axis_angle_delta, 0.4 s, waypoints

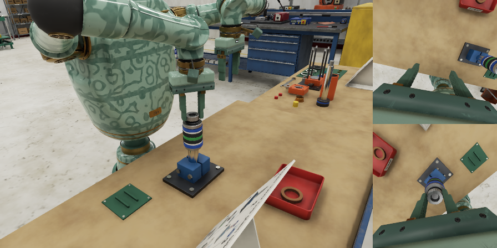R 386 -76 214, 0 -1 -100, -57 -82 1, 37. L 354 164 266, 0 0 -100, 1 -100 0, 75. Base. Camera 787 -565 510, -58 67 -46, 77 64 -4

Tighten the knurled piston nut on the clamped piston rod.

right position: 0.0 0.0 0.0; rotation: 0.01 -0.01 -1.00 52.2; gripper: 0.0
left position: 0.0 0.0 0.0; rotation: -0.38 0.87 0.32 0.1
base: 0.0 0.0 0.0
